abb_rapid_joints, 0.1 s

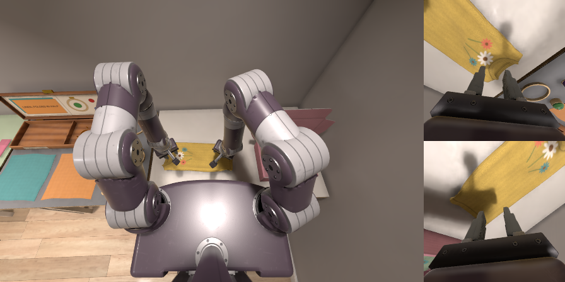R joints -27 29 43 113 0 -25 56, 347 -42 888, 29 15 -94, 44 86 27, 41. L joints 3 28 42 116 0 -14 26, 340 204 887, 16 1 -99, -48 87 -7, 40. Torso joints 793. Base. Head 0 62. Camera 7 1 1650, 47 0 -88, 0 -100 0
T_ROB_R: MoveAbsJ [-27.1,28.7,43.4,113.2,0.0,-24.7,55.8], vmax, fine, tool0;
T_ROB_R: g_MoveTo 40.5;
T_ROB_L: MoveAbsJ [3.1,27.5,41.9,115.8,-0.3,-14.3,26.4], vmax, fine, tool0;
T_ROB_L: g_MoveTo 40.0;
Set_torso [793.4];
Set_base [0.0,0.0,0.0];
Set_head [-0.1,61.9];

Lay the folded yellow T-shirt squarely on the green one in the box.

T_ROB_R: MoveAbsJ [-27.3,28.7,42.6,112.5,0.4,-23.3,53.2], vmax, fine, tool0;
T_ROB_L: MoveAbsJ [2.8,27.5,40.8,115.2,0.3,-12.1,23.5], vmax, fine, tool0;
Set_base [0.2,0.0,0.0];
